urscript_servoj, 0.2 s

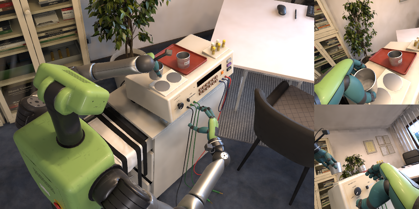R joints 27 12 -17 66 123 -50 -47, 627 -35 956, 2 98 -20, 80 11 59, 70, tips 15 4 125, 21 89 126, 4 89 125, -12 90 122, -28 92 108. L joints 63 33 -55 102 18 -108 108, 641 217 1071, 41 -10 -91, -47 -88 -11, 57, tips 15 -12 124, 21 -83 125, 4 -84 125, -13 -79 121, -27 -80 109. Camera -220 -577 2125, 50 45 -74, 69 -73 2
servoj([0.4711, 0.2129, -0.3020, 1.1562, 2.1499, -0.8759, -0.8223]) # right
rq_move(70) # right
set_thumb([0.015, 0.004, 0.125]) # right
set_index([0.021, 0.089, 0.126]) # right
set_middle([0.004, 0.089, 0.125]) # right
set_ring([-0.012, 0.090, 0.122]) # right
set_little([-0.028, 0.092, 0.108]) # right
servoj([1.0912, 0.5810, -0.9580, 1.7867, 0.3193, -1.8784, 1.8806]) # left
rq_move(105) # left
set_thumb([0.015, -0.012, 0.124]) # left
set_index([0.021, -0.083, 0.125]) # left
set_middle([0.004, -0.084, 0.125]) # left
set_ring([-0.013, -0.079, 0.121]) # left
set_little([-0.027, -0.080, 0.109]) # left

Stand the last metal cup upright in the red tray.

servoj([0.4706, 0.2132, -0.3022, 1.1573, 2.1497, -0.8754, -0.8219]) # right
rq_move(69) # right
set_thumb([0.015, 0.005, 0.125]) # right
set_middle([0.004, 0.090, 0.125]) # right
servoj([1.1131, 0.5988, -0.9556, 1.6857, 0.3570, -1.7544, 1.8241]) # left
rq_move(143) # left
set_thumb([0.016, -0.027, 0.123]) # left
set_index([0.021, -0.076, 0.125]) # left
set_middle([0.004, -0.078, 0.124]) # left
set_ring([-0.013, -0.077, 0.121]) # left
